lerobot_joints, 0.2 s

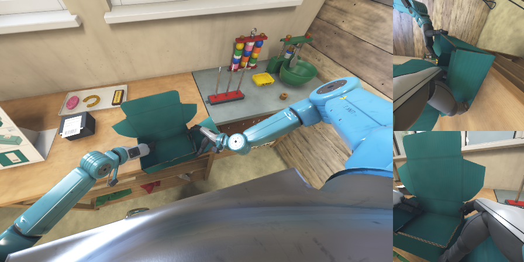R joints 71 45 -127 113 142 40 -15, 385 -79 61, 6 69 -72, 99 2 11, 96, tips 15 -16 121, 25 107 123, 3 112 122. L joints 15 42 -44 110 40 -38 -52, 428 151 35, 57 6 -82, -10 99 0, 43, tips 16 -27 124, 21 -89 125, 4 -81 125. Torso joints 415. Base. Head -15 57. Camera 103 -18 608, 52 -14 -84, -27 -96 0
{"right_j1.pos": 71.3, "right_j2.pos": 44.8, "right_j3.pos": -127.0, "right_j4.pos": 113.2, "right_j5.pos": 142.3, "right_j6.pos": 39.7, "right_j7.pos": -14.8, "right_grip.pos": 100, "right_thumb_x.pos": 15.2, "right_thumb_y.pos": -15.7, "right_thumb_z.pos": 120.6, "right_index_x.pos": 25.0, "right_index_y.pos": 107.2, "right_index_z.pos": 123.1, "right_middle_x.pos": 2.9, "right_middle_y.pos": 112.5, "right_middle_z.pos": 121.8, "left_j1.pos": 15.3, "left_j2.pos": 42.2, "left_j3.pos": -43.8, "left_j4.pos": 109.6, "left_j5.pos": 40.1, "left_j6.pos": -38.1, "left_j7.pos": -51.9, "left_grip.pos": 45, "left_thumb_x.pos": 15.6, "left_thumb_y.pos": -26.8, "left_thumb_z.pos": 124.3, "left_index_x.pos": 21.5, "left_index_y.pos": -88.5, "left_index_z.pos": 125.1, "left_middle_x.pos": 3.9, "left_middle_y.pos": -80.6, "left_middle_z.pos": 124.8, "t1.pos": 415.1, "forward.pos": 0.0, "left.pos": 0.0, "turn_left.pos": 0.0, "pan.pos": -15.4, "tilt.pos": 57.2}

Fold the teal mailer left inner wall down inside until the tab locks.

{"right_j1.pos": 71.3, "right_j2.pos": 44.7, "right_j3.pos": -127.0, "right_j4.pos": 112.8, "right_j5.pos": 142.8, "right_j6.pos": 39.2, "right_j7.pos": -14.5, "right_grip.pos": 100, "right_thumb_x.pos": 15.2, "right_thumb_y.pos": -15.9, "right_thumb_z.pos": 120.6, "right_index_x.pos": 21.0, "right_index_y.pos": 108.2, "right_index_z.pos": 123.1, "right_middle_x.pos": 4.1, "right_middle_y.pos": 112.7, "right_middle_z.pos": 121.5, "left_j1.pos": 16.0, "left_j2.pos": 43.6, "left_j3.pos": -44.9, "left_j4.pos": 108.5, "left_j5.pos": 44.3, "left_j6.pos": -35.1, "left_j7.pos": -54.5, "left_grip.pos": 43, "left_thumb_x.pos": 15.5, "left_thumb_y.pos": -28.3, "left_thumb_z.pos": 124.3, "left_index_x.pos": 21.3, "left_index_y.pos": -88.3, "left_index_z.pos": 124.7, "left_middle_x.pos": 3.9, "left_middle_y.pos": -80.4, "left_middle_z.pos": 125.8, "t1.pos": 414.9, "forward.pos": 0.0, "left.pos": 0.0, "turn_left.pos": 0.0, "pan.pos": -15.4, "tilt.pos": 57.2}
